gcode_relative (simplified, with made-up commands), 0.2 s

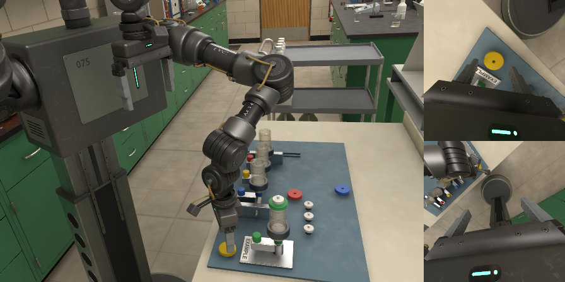R 315 -33 494, 0 0 -100, 0 -100 0, 110. L 409 65 59, 0 0 -100, -77 63 0, 69. Camera 873 -485 738, -58 67 -46, 78 62 -9

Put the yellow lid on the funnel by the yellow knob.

T2 G91 G1 X0.4 Y-0.5 Z-8.1 A0.0 B0.0 C0.0 S61.9
